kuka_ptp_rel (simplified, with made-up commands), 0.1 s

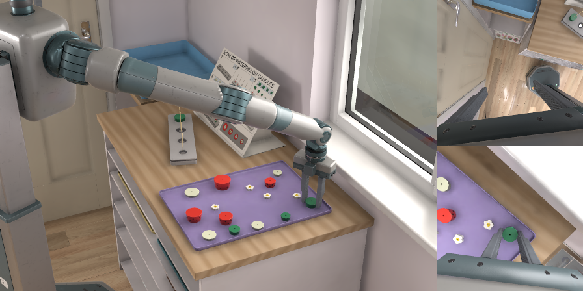R joints 68 57 -103 46 -75 60 -24, 589 -683 23, 0 1 -100, 15 -99 -1, 40. L joints 23 101 -7 117 106 -100 26, 384 545 435, 0 0 -100, 0 -100 0, 128. Torso joints 883. Base. Camera -868 -1659 1238, 63 60 -50, 69 -73 -1

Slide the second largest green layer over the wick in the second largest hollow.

R: PTP_REL {A1 1.65, A2 1.09, A3 -0.92, A4 3.89, A5 -1.44, A6 0.12, A7 3.15}
R: GRIP(34.7)
L: PTP_REL {A1 0.07, A2 0.01, A3 -0.06, A4 0.00, A5 0.01, A6 0.00, A7 -0.01}
